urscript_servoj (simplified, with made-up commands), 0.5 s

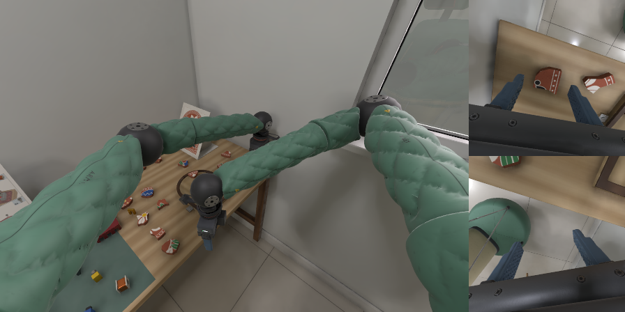R joints 90 30 -110 130 -104 75 31, 504 -7 834, 0 0 -100, 94 -33 0, 81. L joints 84 -5 -100 57 -91 78 -72, 871 -260 819, 0 0 -100, -71 70 0, 72. Torso joints 650. Base. Camera 151 -18 1422, 78 -13 -61, -17 -99 0
right: servoj([1.5658, 0.5214, -1.9157, 2.2690, -1.8132, 1.3149, 0.5482])
right: rq_move(68)
left: servoj([1.4607, -0.0846, -1.7427, 1.0018, -1.5895, 1.3690, -1.2486])
left: rq_move(89)
set_torso([0.650])
set_base([0.000, 0.000, 0.0000])

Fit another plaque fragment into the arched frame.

left: servoj([1.4313, -0.0851, -1.7528, 0.9832, -1.6002, 1.3428, -1.2544])
left: rq_move(129)
set_base([0.000, 0.000, -0.0001])
